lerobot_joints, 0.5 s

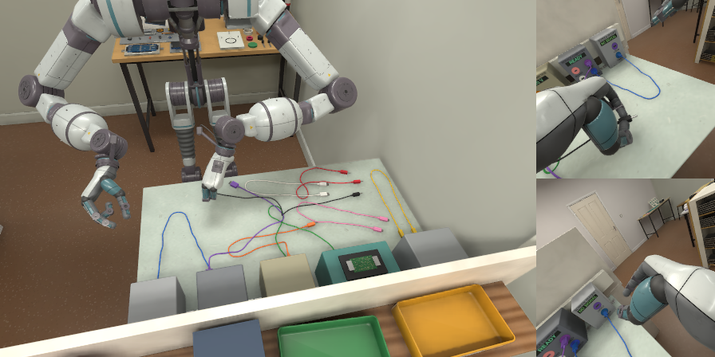R joints 8 50 -23 128 -19 -53 140, 609 -265 162, 74 51 -44, 57 -82 1, 12, tips 22 35 153, 23 80 155, 8 55 93. L joints 52 44 -73 127 21 -67 66, 480 1 52, -8 -17 -98, -95 32 2, 0, tips 24 -42 133, 27 -69 136, 9 -56 79. Torso joints 536. Base. Camera 1180 28 943, -63 17 -76, 21 98 4
{"right_j1.pos": 7.5, "right_j2.pos": 49.8, "right_j3.pos": -22.7, "right_j4.pos": 128.3, "right_j5.pos": -19.0, "right_j6.pos": -52.9, "right_j7.pos": 140.5, "right_grip.pos": 10, "right_thumb_x.pos": 21.9, "right_thumb_y.pos": 35.5, "right_thumb_z.pos": 153.1, "right_index_x.pos": 23.3, "right_index_y.pos": 80.5, "right_index_z.pos": 154.7, "right_middle_x.pos": 8.3, "right_middle_y.pos": 54.5, "right_middle_z.pos": 93.2, "left_j1.pos": 51.8, "left_j2.pos": 43.9, "left_j3.pos": -73.5, "left_j4.pos": 127.3, "left_j5.pos": 21.4, "left_j6.pos": -67.5, "left_j7.pos": 65.9, "left_grip.pos": 0, "left_thumb_x.pos": 23.6, "left_thumb_y.pos": -42.4, "left_thumb_z.pos": 132.9, "left_index_x.pos": 27.2, "left_index_y.pos": -69.4, "left_index_z.pos": 135.8, "left_middle_x.pos": 8.7, "left_middle_y.pos": -55.5, "left_middle_z.pos": 79.1, "t1.pos": 536.5, "forward.pos": 0.0, "left.pos": 0.0, "turn_left.pos": 0.0}

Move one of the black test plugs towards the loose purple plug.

{"right_j1.pos": 7.6, "right_j2.pos": 49.8, "right_j3.pos": -22.7, "right_j4.pos": 128.4, "right_j5.pos": -19.0, "right_j6.pos": -52.9, "right_j7.pos": 140.5, "right_grip.pos": 10, "right_thumb_x.pos": 21.8, "right_thumb_y.pos": 34.8, "right_thumb_z.pos": 153.8, "right_index_x.pos": 23.3, "right_index_y.pos": 81.0, "right_index_z.pos": 154.8, "right_middle_x.pos": 8.3, "right_middle_y.pos": 54.6, "right_middle_z.pos": 93.3, "left_j1.pos": 46.6, "left_j2.pos": 37.4, "left_j3.pos": -75.1, "left_j4.pos": 123.0, "left_j5.pos": 9.3, "left_j6.pos": -72.2, "left_j7.pos": 74.9, "left_grip.pos": 0, "left_thumb_x.pos": 24.6, "left_thumb_y.pos": -47.4, "left_thumb_z.pos": 130.9, "left_index_x.pos": 28.2, "left_index_y.pos": -64.4, "left_index_z.pos": 132.9, "left_middle_x.pos": 8.7, "left_middle_y.pos": -55.5, "left_middle_z.pos": 79.0, "t1.pos": 535.7, "forward.pos": 0.0, "left.pos": 0.0, "turn_left.pos": 0.0}
